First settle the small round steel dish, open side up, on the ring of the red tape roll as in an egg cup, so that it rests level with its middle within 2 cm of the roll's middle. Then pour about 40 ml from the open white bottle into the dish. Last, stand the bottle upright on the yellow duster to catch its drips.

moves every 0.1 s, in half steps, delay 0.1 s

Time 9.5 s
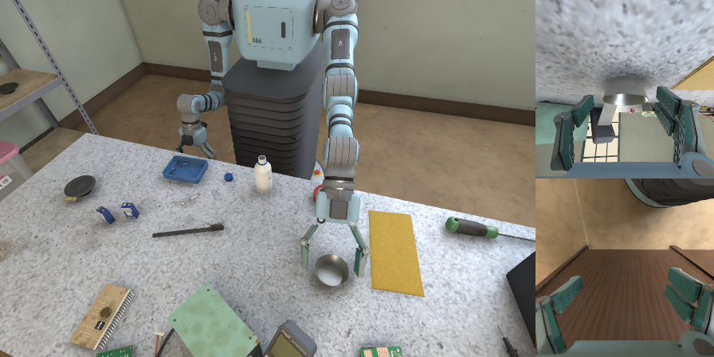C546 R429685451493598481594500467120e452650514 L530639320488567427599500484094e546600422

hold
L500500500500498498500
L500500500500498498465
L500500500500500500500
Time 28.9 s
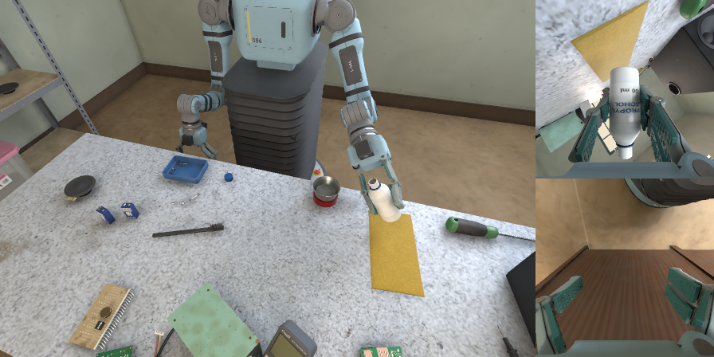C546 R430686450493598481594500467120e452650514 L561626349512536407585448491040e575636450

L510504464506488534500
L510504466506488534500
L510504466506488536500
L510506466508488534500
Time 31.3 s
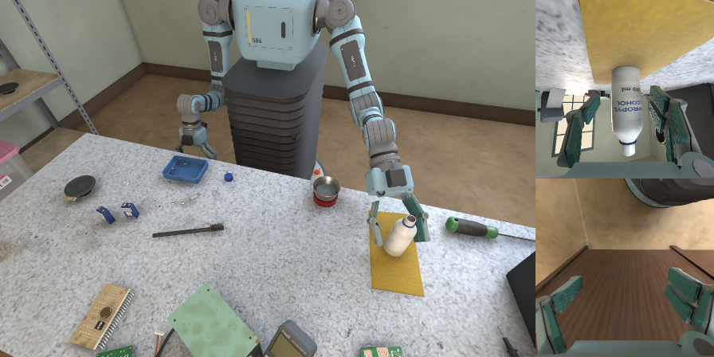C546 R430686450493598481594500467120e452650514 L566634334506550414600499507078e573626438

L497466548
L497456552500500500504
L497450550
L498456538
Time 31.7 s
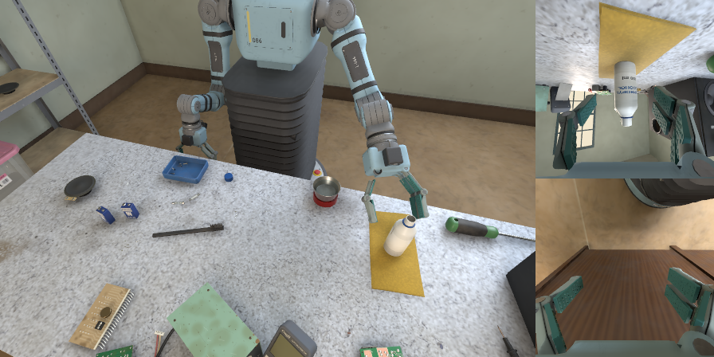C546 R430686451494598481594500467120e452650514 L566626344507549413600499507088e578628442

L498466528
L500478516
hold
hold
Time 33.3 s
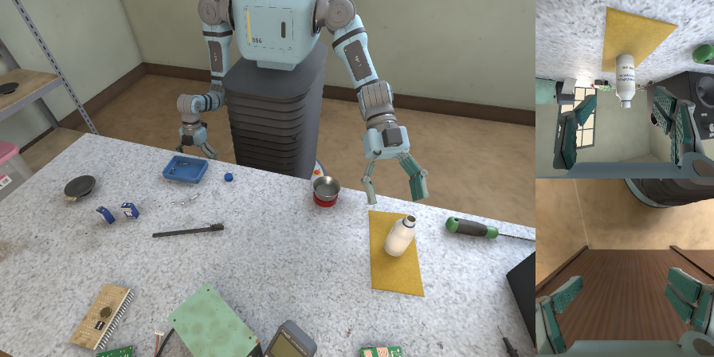C546 R430686450493598481594500467120e452650514 L565620349506550414600499507088e582627443

hold
hold
hold
hold
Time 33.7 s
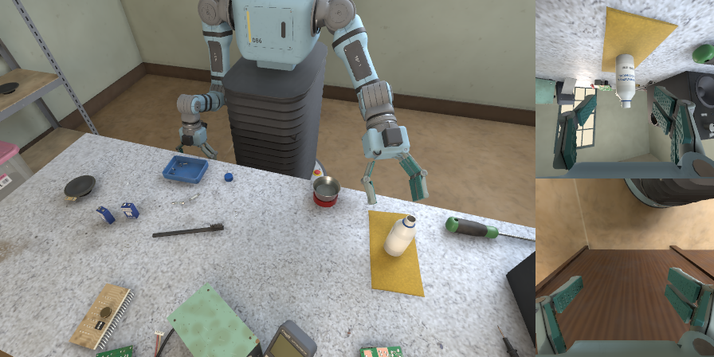C546 R430686450493598481594500467120e452650514 L565620349506550414600499507088e582627443

done
